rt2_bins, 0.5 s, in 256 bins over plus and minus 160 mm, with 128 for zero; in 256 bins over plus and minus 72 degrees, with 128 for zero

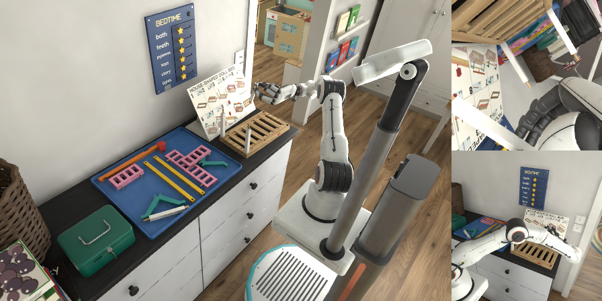R 673 -346 242, 92 29 27, -23 94 -24, 12, tips 21 50 176, 34 82 177, 9 83 178, -14 61 80, -31 60 72. Base. Camera -156 869 1086, 49 -57 -67, -75 -66 2

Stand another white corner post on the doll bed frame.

0 123 62 107 140 158 104 255 128 128 128 128 128 128 128 128 128 128 128 128 128 128 128 128 128 128
